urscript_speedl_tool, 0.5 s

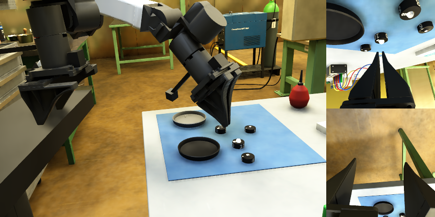R -242 198 538, 5 100 -1, 13 0 99, 75. L 111 259 566, 54 73 -42, 67 -7 74, 5. Camera 312, -3 36 93, 100 7 0

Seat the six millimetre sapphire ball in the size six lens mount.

speedl(in_tool([0.000, 0.000, 0.000, 0.00, 0.00, 0.00]), a=5) # right
rq_move(0) # right
speedl(in_tool([-0.075, -0.065, 0.090, 0.11, -0.34, 0.27]), a=5) # left
rq_move(243) # left
